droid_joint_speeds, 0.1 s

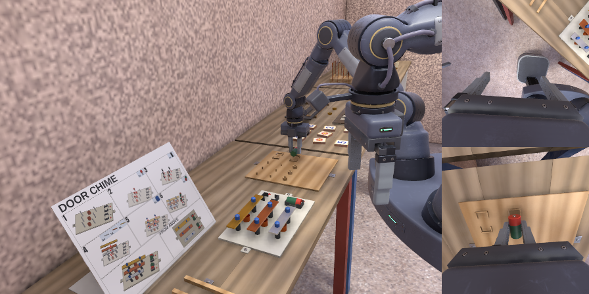R joints 43 35 -15 94 -5 35 69, 315 -563 41, 0 0 -100, -86 50 0, 25. L joints -11 -4 -10 101 -21 83 3, 350 302 359, 0 0 -100, 0 -100 0, 110. Torso joints 583. Base. Camera 561 829 651, 5 -92 -38, -100 -1 -9

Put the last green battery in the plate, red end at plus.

[-0.35, -0.41, -0.03, 0.24, -0.22, 0.22, -0.06, 1.00, 0.00, 0.00, 0.00, -0.01, 0.00, 0.00, 0.00, 0.00, -0.001, 0.000, 0.000, 0.00]
